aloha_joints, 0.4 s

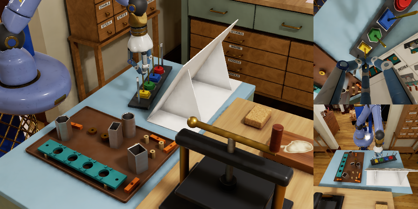R joints -62 35 -43 99 27 56 -14, 473 241 929, 3 1 -100, 92 40 3, 1, tips 0 -9 146, 8 4 146, -7 3 146. Torso joints 505. Base. Camera 1264 -802 1660, -48 68 -56, 83 56 -3
[-1.080, 0.604, -0.747, 1.725, 0.479, 0.974, -0.251, 0.00, 0.000, -0.009, 0.146, 0.008, 0.004, 0.146, -0.007, 0.003, 0.146, 0.505, 0.000, 0.000, 0.000]

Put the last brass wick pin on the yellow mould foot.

[-1.077, 0.607, -0.742, 1.733, 0.483, 0.962, -0.255, 0.02, 0.000, -0.010, 0.146, 0.009, 0.005, 0.146, -0.008, 0.004, 0.146, 0.505, 0.000, 0.000, 0.000]
